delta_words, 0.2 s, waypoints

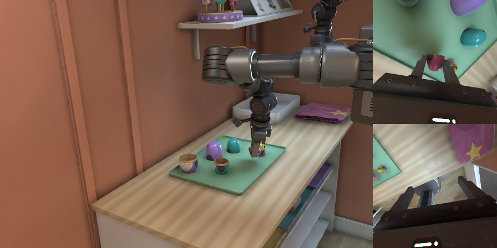R 553 311 1564, 0 100 0, 73 0 68, 110. L 226 571 1278, -9 95 29, 10 -28 95, 42. Camera 633, -2 34 94, 100 5 0

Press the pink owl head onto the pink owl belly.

R right 0 L left 4 up 1 near 5 tipnear 1 ccw 10 tipright 13 close 13
